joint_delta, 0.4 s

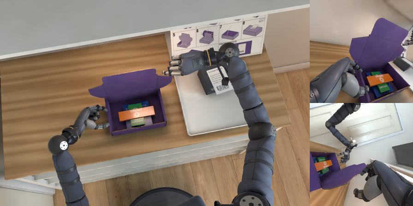R joints 55 34 -30 70 119 -79 -102, 624 -148 1027, 40 65 -65, -40 76 51, 29, tips 15 17 124, 15 77 125, 6 44 74, -10 40 66, -21 39 60. L joints 15 12 5 104 60 -76 21, 544 136 892, -5 -82 -57, -100 7 -1, 29, tips 15 -17 125, 15 -77 125, 6 -44 74, -10 -40 66, -21 -39 59. Torso joints 664. Base. Camera 152 39 2115, 31 -9 -95, -25 -97 1

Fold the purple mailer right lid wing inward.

R460492479531484566494501t500499500i499500500m500500499r500500500l501500500 L485509479483509538485499t500500500i501501500m500500500r500500500l501500500 B500500500
